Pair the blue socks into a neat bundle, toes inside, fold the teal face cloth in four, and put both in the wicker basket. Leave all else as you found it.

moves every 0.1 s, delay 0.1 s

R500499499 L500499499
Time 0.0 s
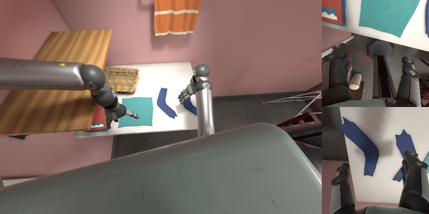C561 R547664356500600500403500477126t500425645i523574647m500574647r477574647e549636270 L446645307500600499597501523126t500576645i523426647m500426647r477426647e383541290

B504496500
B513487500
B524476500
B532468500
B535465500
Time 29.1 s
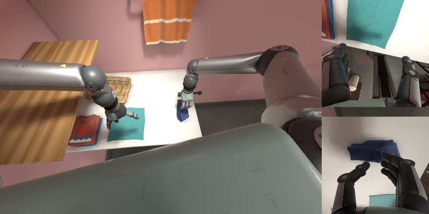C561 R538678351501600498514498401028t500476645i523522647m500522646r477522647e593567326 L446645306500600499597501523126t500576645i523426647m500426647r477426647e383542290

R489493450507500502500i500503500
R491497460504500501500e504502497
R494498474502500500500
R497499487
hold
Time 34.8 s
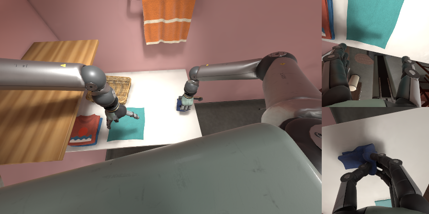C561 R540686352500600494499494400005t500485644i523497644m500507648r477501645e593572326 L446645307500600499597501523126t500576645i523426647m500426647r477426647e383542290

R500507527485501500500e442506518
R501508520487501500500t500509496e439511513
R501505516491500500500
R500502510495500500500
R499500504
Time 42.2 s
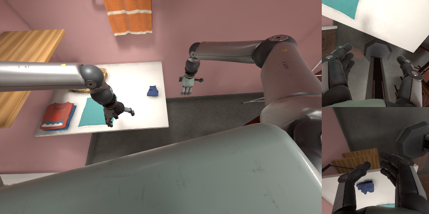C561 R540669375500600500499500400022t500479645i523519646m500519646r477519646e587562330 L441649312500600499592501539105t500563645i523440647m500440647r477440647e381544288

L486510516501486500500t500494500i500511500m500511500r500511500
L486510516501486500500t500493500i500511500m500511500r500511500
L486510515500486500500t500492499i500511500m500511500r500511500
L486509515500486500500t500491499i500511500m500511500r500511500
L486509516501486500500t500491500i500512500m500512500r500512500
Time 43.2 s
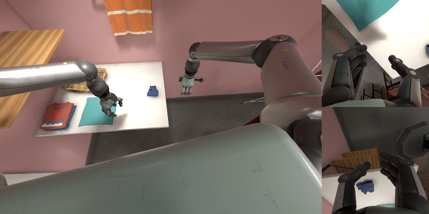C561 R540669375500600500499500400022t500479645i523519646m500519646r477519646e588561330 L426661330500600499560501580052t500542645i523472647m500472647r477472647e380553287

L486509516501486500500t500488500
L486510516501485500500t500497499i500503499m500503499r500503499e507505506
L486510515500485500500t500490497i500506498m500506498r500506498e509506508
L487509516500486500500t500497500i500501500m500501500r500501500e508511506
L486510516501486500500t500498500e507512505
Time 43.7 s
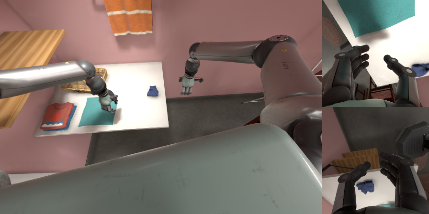C561 R540669375500600500499500400022t500479645i523519646m500519646r477519646e588562330 L419667340500600500536500593035t500530645i523477646m500477646r477477646e382557289

L486510515501486500500t500492498i500503499m500503499r500503499
L486509515500486500500t500498500i500498500m500498500r500498500
L487509515500487500500
L488508514501488500500i500497501m500497501r500497501
L492506510501491500500
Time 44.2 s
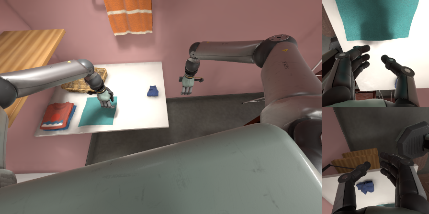C561 R540668375500600500499500400022t500479645i523519646m500519646r477519646e588561330 L410673350500600499507501600028t500523644i523478646m500478646r477478646e386562291

L494504505500494500500
L497501501500497500500
hold
hold
hold
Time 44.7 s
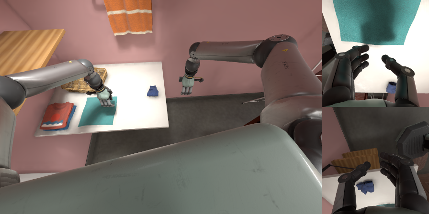C561 R540668375500600500499500400022t500479645i523519646m500519646r477519646e588561330 L408675353500600500497500600030t500524644i523477647m500477647r477477647e388564292

hold
hold
L501498498
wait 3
L496505498500499500500
L492512497500498500500
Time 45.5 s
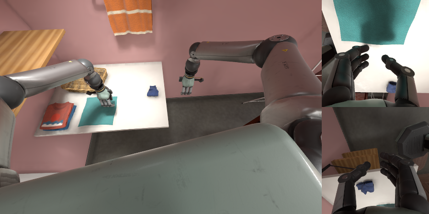C561 R540668375500600500499500400022t500479645i523519646m500519646r477519646e588561330 L408675353500600500497500600030t500524644i523477647m500477647r477477647e388564292

L486522495500497500500
L482529494501495500500
L482532494501495500500
L485531495500496500500
L492526496
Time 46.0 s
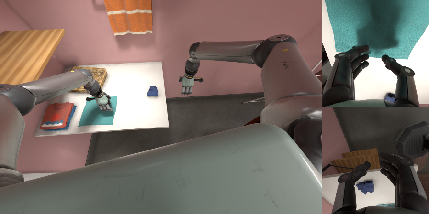C561 R540668375500600500499500400022t500479645i523519646m500519646r477519646e588561330 L400687351500600500490500599030t500524644i523477647m500477647r477477647e389572291

L497520497
L500513499501500501500
L500508499
hold
L500500498
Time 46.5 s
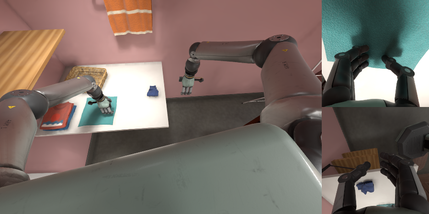C561 R540668375500600500499500400022t500479645i523519646m500519646r477519646e588561330 L398697351500600500488500599030t500524644i523477647m500477647r477477647e393579292

hold
hold
L500501498
L500503498
L500505498
L500499499
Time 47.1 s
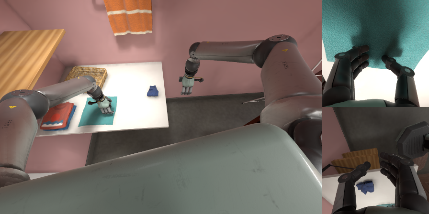C561 R540668375500600500499500400022t500479645i523519646m500519646r477519646e587561330 L398698351500600500488500599030t500524644i523477647m500477646r477477646e393579292

Lt500501501
hold
hold
hold
hold
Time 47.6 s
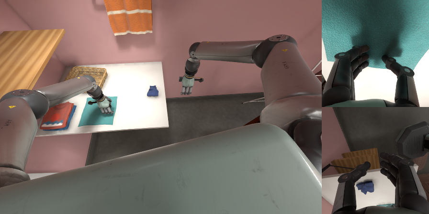C561 R540669375500600500499500400022t500479645i523519646m500519646r477519646e588561330 L398697351500600500488500599031t500525645i523477647m500477647r477477647e394579292

L501500498
L504500498
L510500499
L519501501
L527501502t500500499
L535500502
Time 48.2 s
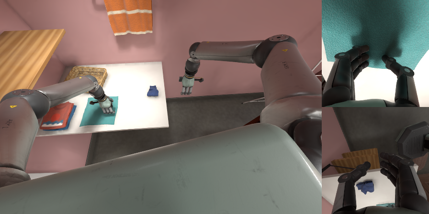C561 R541668375500600500499500400022t500479645i523519646m500519646r477519646e588561330 L401698351499600500488500599030t500525645i523477647m500477647r477477647e395579293

L539500502
L541501502
L540500503
L541500503
L540501503
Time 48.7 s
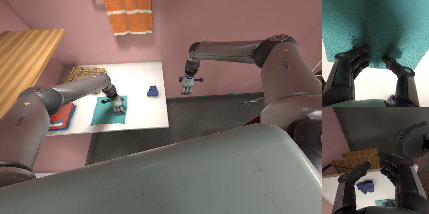C561 R540668375500600500499500400022t500479645i523519646m500519646r477519646e588561330 L419698353499600500488500599030t500525644i523477647m500477646r477477646e403581297

L541500503
L540500502
L535501502
L530501501
L523500500500500499500t500500501r500499501
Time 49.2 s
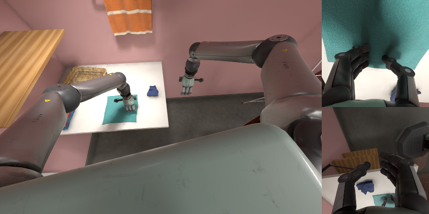C561 R540668375500600500499500400022t500479645i523519646m500519646r477519646e587561330 L442698356499600500488500599030t500525644i523477647m500477646r477477646e416583301

L514500500
L507501499
hold
Lm500499500r500498500
Lm500499501
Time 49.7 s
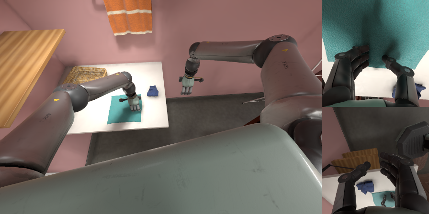C561 R540668375500600500499500400022t500479645i523519646m500519646r477519646e587561330 L449698357500600500488500599030t500525645i523477647m500477646r477477647e421584302

L500498499
L500493499
L500487498m500499500
L500474498r500500501
L499462498r500501500
L499454499m500501500
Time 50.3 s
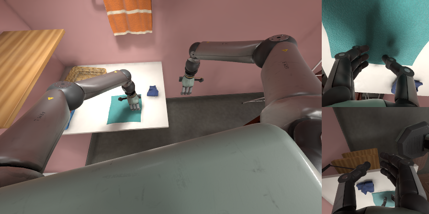C561 R540669375500600500499500400022t500479645i523519646m500519646r477519646e587561329 L449692356500600500488500599031t500525645i523477647m500476647r477476647e417580302

L499454498
L500465498
L499477498
L499489498
L499496499
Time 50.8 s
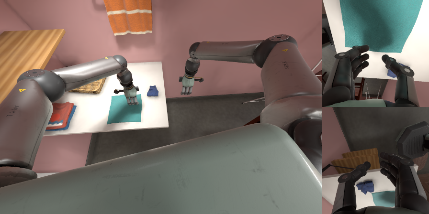C561 R540668375500600500499500400022t500479645i523519646m500519646r477519646e588561330 L449672356500600500488500599030t500525645i523477647m500477647r477477647e409569303

hold
hold
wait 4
L498499498
hold
hold
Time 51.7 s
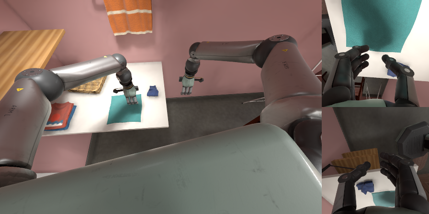C561 R540668375500600500499500400022t500479645i523519646m500519646r477519646e587561330 L449671356500600500488500599030t500525645i523477647m500477647r477477647e409569303

hold
B501499503
B504495511
L500500499 B510489524
B515483536
B519478547
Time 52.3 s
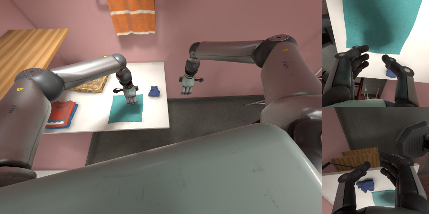C561 R541668376500600500499500400022t500479645i523519646m500519646r477519646e588562331 L449671357500600500488500599030t500525645i523477647m500477647r477477647e409569304

B523474556
B527471564
B530469570
B531468573
B532467575
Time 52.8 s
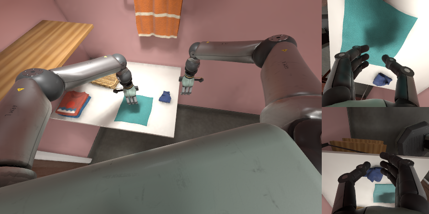C561 R540669375500600500499500400022t500479645i523519646m500519646r477519646e587561330 L448671357500600500488500599030t500525645i523477647m500477647r477477647e409569303

B531468575
B530469573
B528470567
B525472561
B521477552
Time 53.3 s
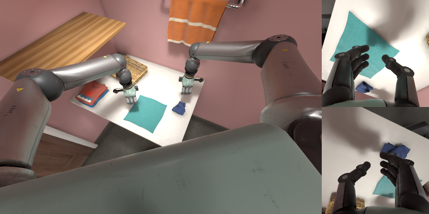C561 R540669375500600500499500400022t500479645i523519646m500519646r477519646e587561329 L448671356500600500488500599030t500525645i523477647m500477647r477477647e409569302

B517482541
B513486530
B507492518
hold
hold
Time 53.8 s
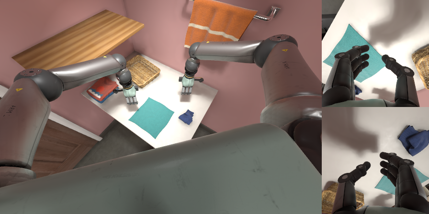C562 R540669374500600499499499400022t500479645i523519646m500519646r477519646e587561329 L448671356500600500488500599030t500525645i523477647m500477647r477477647e408569301

hold
hold
hold
R495501494500496500500t500499500i500501500m500501500r500501500 L505500495500497500500m500499500
R489501485500490500500t500496500i500505500m500505500r500505500 L511500487500494500500
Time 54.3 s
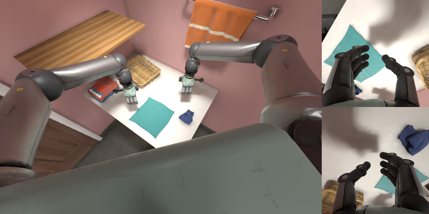C561 R540668375500600500499500400022t500479645i523519646m500519646r477519646e587561330 L449671357500600500488500599030t500525645i523477647m500477647r477477647e409569303

R482502474501482500500 L521500477500489500500
R476503465501476500500i500503500r500503500 L529501469500484500500
R471505458500471501500t500498500 L536502464501481500500e508509501
R468506456500469501500 L539502463501480500500e512502504
R468507457501469500500 L539502462500480500500e516498506
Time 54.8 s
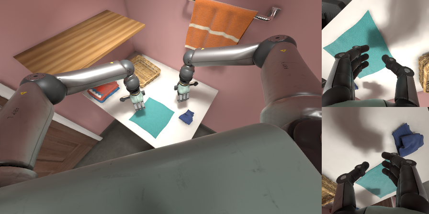C561 R532670363500600500529500404030t500476645i523523647m500523647r477523647e587562330 L460672346500600500469500595031t500525645i523477647m500476647r477477647e409573302

R469507458501469500500 L539502462500479500500e520497507
R472505462500473501500 L539503462500479499500e524500507
R478504469500479500500 L538503463500480499500e525501506
R485502479500486500500 L537502463500480500500e529501506
R493501489500493500500 L532501467500482500500e528500505
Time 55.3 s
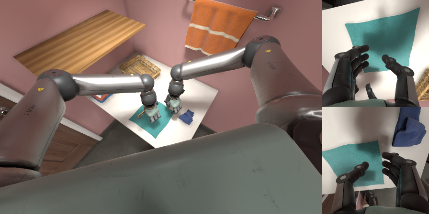C561 R514674340499600501578502437031t500475645i523523647m500524647r477523647e578564333 L484674324499600501433498574031t500525645i523477647m500476647r477477647e421572306

R497500495500497500500 L525501475499487500500e522497504
L515501485499492500500e514498502
L506500492500496499500
hold
hold
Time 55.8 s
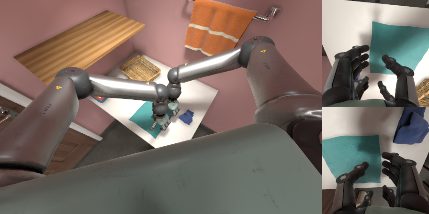C561 R512675338499600501582502443031t500475645i523523647m500524647r477523647e575564334 L495675313499600501418498558031t500525645i523477647m500476647r477477647e430572307

L499499500500500500500
hold
R501500500 L500500498
R501505502 L498505495
R502511503500499500500 L495512491500499500500
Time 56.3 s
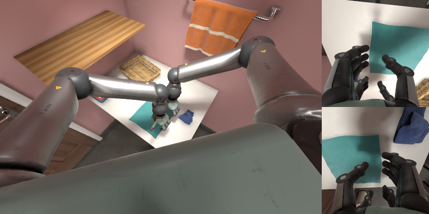C561 R512675338499600501582502442031t500475645i523523647m500524647r477523647e576564334 L495675313499600501418498558031t500525645i523477647m500476647r477477647e431572307

R504521507 L491522486
R506529511500499500500 L488530481500498500500
R506531510500498501500 L488533481
R505530508 L491532484501498500500
R503526504501499500500 L494527490
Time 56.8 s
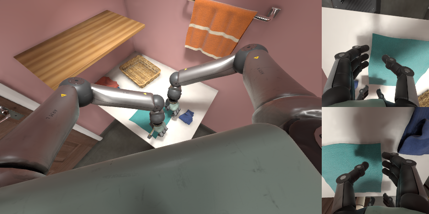C561 R515688342498600500583502444031t500475645i523523647m500524647r477523647e575571332 L491688305498600501417498556031t500525645i523477647m500476647r477477647e428581304

R501520501 L497521495500500500500
R500513499 L498514498
R499508499 L500508498
R499504499 L500503499
L500503499t500501500
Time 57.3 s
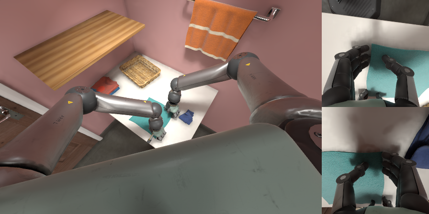C561 R516698344498600501584502445031t500475645i523523646m500524646r477523646e573577332 L489698303498600501417498555031t500525645i523477647m500476647r477477647e428587302

hold
Li500499500
Rt500501500i500499500m500499500r500499500 Lt500499500i500501500m500502500r500502500
R499503498t500504500i500496500m500496500r500496500 L498503500t500496500i500505500m500505500r500505500
R498502498 L497502500r500505500
R497502499i500496500m500496500 L496502501t500496500i500505500m500505500r500505500
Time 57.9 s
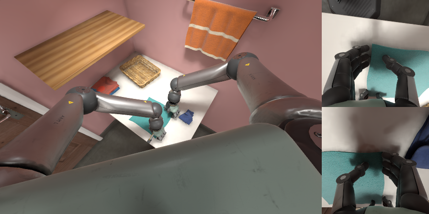C561 R516698345498600501584502445030t500476644i523523646m500524646r477523646e572577332 L489698304498600501417498555031t500526645i523477646m500477647r477478647e428587302

Rt500504501i500496501m500496501r500496501 L496502501t500496500i500505500m500505500r500505500
R498502499i500496501m500496501 Lt500496501i500505500m500505500r500505500
R497502500t500504500i500495500m500495500r500496500 L497502500t500497501i500505500m500505500r500505500
Rt500505500i500494500m500494500r500495500 L497502500t500496501i500505500m500505500r500505500e499498501
R497503500t500504500i500494500m500494500r500495500 L497502500t500496501i500505500m500505500r500505500
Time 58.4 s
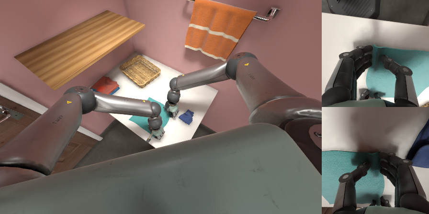C561 R515697345498600501583502445018t500481645i523517647m500517647r477517646e571577332 L488698304498600501417497555016t500519644i523486646m500485647r477486647e427587302

Rt500504500i500495500m500495500r500496500 L498502500t500497501i500505500m500505500r500506500
R498502499t500504501i500495500m500494500r500496501 L498502500t500496501i500505500m500505500r500506500
R498502500t500504501i500495500m500494500r500496501 L498503500t500496501i500505500m500505500r500506500
R497502500t500504500i500495500m500494500r500495500 L498503500t500496501i500505500m500506500r500506500
R497503500t500505500i500494500m500493499r500494500 L498503500t500502500i500505500m500506499r500506499
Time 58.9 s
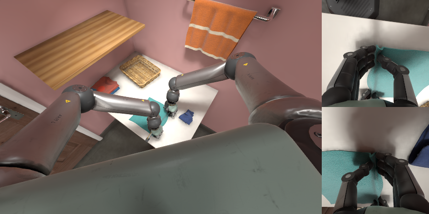C561 R514697346498600501584502445008t500486645i523510647m500511647r477512647e570577332 L486698305498600501417497555005t500513644i523492647m500491647r477493647e427586303

R497502500t500506500i500494500m500492499r500494500 L497502500t500502500i500505500m500508499r500505499
R495495500t500501500i500494500r500494500 L496496502t500498499i500501499m500504498r500502499
R494488500i500495499m500497498r500493499e495491504 L495488504t500493498i500502498m500505497r500503498
R493481500t500506498i500497499m500494498r500497499e498487504 L496480504t500488496i500503498m500506497r500505498
R494479499t500510496i500497498m500493497r500497498 L496479503t500488495m500508496
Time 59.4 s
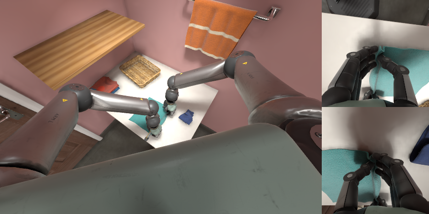C561 R512695346498600501584502445003t500488646i523502647m500508648r477503647e569575333 L485696306498600501417498555003t500513645i523498646m500493648r477498646e424584303

R497486498t500514494i500496497m500491496r500496497 L498486500r500503499
Ri500496498m500490496 Lr500502499
Lt500490496i500501499
Lm500509497
hold
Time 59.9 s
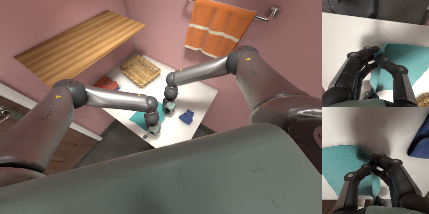C561 R510689346498600501584502445002t500490645i523498645m500509648r477500645e569572334 L484690307498600501417498555002t500511644i523500645m500492647r477502645e423580304

hold
R499499499
hold
Li500501500
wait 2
R494495502 L495495503
R488490506 L489490507
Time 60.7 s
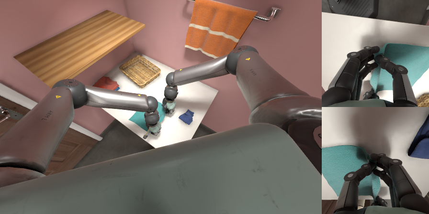C561 R510689346498600501584502445002t500490645i523497645m500509648r477500645e569572333 L484690307498600501417498555002t500510644i523501644m500491648r477502645e423580303

R480483511500500499500 L481482513500500499500
R472478515 L474476518
R466478520499500498500 L468478521499500498500
R465484521r500499500 L465484522
R465496521499500498500 L465495522499500498500e476488494
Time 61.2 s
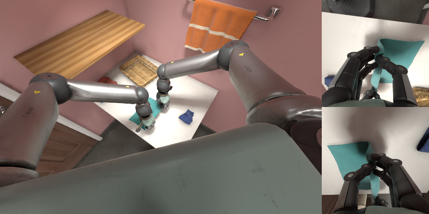C561 R499681354500600500584500445002t500490645i523497645m500510648r477499644e558568336 L473681315500600500417500555001t500510644i523501644m500491648r477502645e411572303

R469508521499500498500 L468507521
R474517518499500498500 L472517517499500499500
R478522516 L476522514499500499500
R480525514500500499500 L478524512499500499500
R483524513500501499500 L480523511500500499500
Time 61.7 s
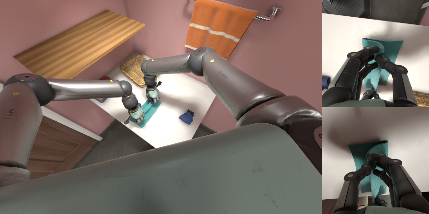C561 R484684364503600497584496445002t500490645i523497645m500510648r477499645e533574332 L459684325503600498417503555001t500510644i523501644m500491648r477502645e402571299

R489518509500501499500e450523469 L485517508
R493509507e463517473 L490510505
R496501504e478510483 L496504501500500500500
Re492505493 L500501499
R503499499
